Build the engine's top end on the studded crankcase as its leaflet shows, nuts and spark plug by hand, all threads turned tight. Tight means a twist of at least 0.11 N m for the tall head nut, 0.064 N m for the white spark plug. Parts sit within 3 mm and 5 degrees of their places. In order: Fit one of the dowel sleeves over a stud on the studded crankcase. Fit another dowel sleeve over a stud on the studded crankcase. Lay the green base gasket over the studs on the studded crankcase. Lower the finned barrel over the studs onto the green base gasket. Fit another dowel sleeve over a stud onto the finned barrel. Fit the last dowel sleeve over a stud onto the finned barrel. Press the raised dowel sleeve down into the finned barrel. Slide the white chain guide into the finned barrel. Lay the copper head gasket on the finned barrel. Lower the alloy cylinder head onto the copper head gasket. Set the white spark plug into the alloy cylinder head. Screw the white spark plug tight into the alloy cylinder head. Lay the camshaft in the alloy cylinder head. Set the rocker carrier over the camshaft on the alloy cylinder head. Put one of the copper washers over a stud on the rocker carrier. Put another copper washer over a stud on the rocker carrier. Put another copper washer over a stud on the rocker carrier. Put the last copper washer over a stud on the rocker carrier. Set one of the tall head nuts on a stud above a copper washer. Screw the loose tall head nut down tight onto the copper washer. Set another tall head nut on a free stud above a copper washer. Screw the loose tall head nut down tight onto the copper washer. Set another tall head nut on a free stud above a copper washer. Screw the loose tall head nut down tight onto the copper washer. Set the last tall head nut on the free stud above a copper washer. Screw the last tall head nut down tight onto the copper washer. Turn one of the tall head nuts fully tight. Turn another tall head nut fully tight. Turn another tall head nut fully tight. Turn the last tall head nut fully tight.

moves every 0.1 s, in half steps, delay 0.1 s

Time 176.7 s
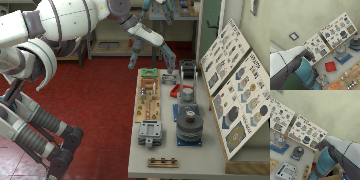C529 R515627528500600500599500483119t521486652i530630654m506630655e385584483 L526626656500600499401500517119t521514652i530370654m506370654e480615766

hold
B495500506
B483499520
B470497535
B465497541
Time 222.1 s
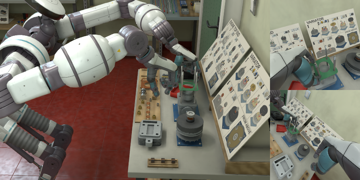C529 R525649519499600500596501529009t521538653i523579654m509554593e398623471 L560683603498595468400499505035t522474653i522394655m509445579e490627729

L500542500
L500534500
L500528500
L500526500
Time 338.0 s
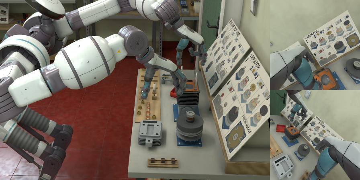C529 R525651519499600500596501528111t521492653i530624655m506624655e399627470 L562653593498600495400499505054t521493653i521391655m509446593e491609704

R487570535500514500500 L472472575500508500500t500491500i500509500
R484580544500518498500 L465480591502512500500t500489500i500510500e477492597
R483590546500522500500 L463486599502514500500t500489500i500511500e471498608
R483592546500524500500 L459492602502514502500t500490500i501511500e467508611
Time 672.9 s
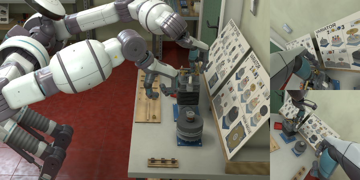C529 R524649507499600500596501529009t524537633i526579635m509554593e396627470 L569660584504600502415505448000t507454653i538432655m509444586e491614672

Lt513508500i488492500
Lt514506500i488494500
Lt509500500i492500500
Lt505494499i498507499
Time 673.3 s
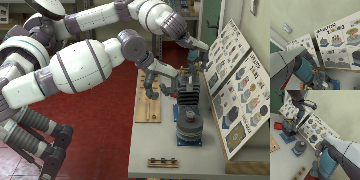C529 R524649507499600500596501529009t524537633i526579635m509554593e396627470 L569660584504600502415505448008t522462653i524423655m509444586e491614672

Lt502489498i501511498
Lt499490498i501511498
Li501510498
Lt498491498i503510498
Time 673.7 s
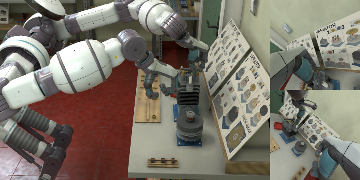C529 R524649507499600500596501529009t524537633i526579635m509554593e396627470 L569660584504600502415505448003t522459653i524428655m509444586e491614672

Lt498490498
Lt497489498i505510497
Lt497488498
Lt497487498i504511497
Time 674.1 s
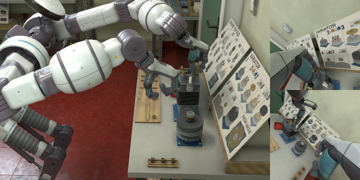C529 R524649507499600500596501529009t524537633i526579635m509554593e396627470 L569660584504600502415505448001t518458653i528429655m509444586e491614672

Lt498487498i503511497
Lt500487498
Lt497495499i503503500
Lt496498499i504500500
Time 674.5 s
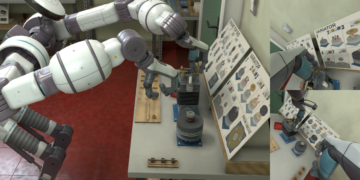C529 R524649507499600500596501529009t524537633i526579635m509554593e396627470 L569660584504600502415505448000t512455654i534433655m509444586e491614672

Lt495500499i504498500
Lt499502500i502496500
Lt504506500i496493500
Lt511508500i490492500
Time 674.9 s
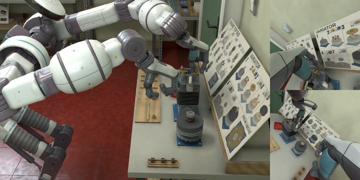C529 R524649507499600500596501529009t524537633i526579635m509554593e396627470 L569660584504600502415505448000t509456653i537430655m509444586e491614672

Lt513507500i487493500
Lt511502500i491498500
Lt506496499i496504499
Lt503490498i500510498
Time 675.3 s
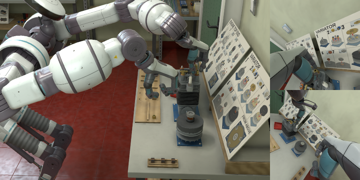C529 R524649507499600500596501529009t524537633i526579635m509554593e396627470 L569660584504600502415505448006t522461653i524425655m509444586e491614672

Lt501489498i501511498
Lt499490498i501510498
Lt498491498i502510498
Lt497490497i503510497
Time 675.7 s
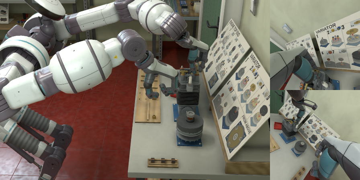C529 R524649507499600500596501529009t524537633i526579635m509554593e396627470 L569660584505600502415505448003t522459653i524428655m509444586e491614672

Lt497489498i504510497
Lt497488498i505510497
Lt497487498i504510497
Lt498487498i503511497
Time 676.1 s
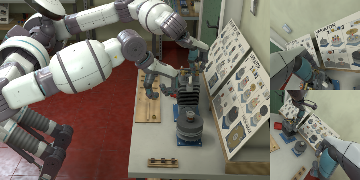C529 R524649507499600500596501529009t524537633i526579635m509554593e396627470 L569660584504600502415505448000t517457653i529430655m509444586e491614672

Lt500487498i502511497
Lt501488498i501511498
Lt497497499i504501500
Lt495499499i505498500
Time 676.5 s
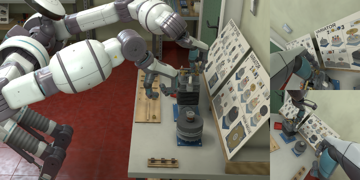C529 R524648507499600500596501529009t524537633i526579635m509554593e396627470 L569659584504600502415505448000t511454654i534434655m509444586e491614672

Lt496501500
Lt502504500i499494500
Lt508507500i492492500
Lt513508500i487492500
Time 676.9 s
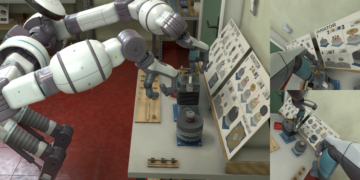C529 R524649507499600500596501529009t524537633i526579635m509554593e396627470 L569660584504600502415505448000t509456653i537430655m509444586e491614672

Lt513505500i489496500
Lt509499499i494502499
Lt504492499i499508499
Lt502489498i501511498
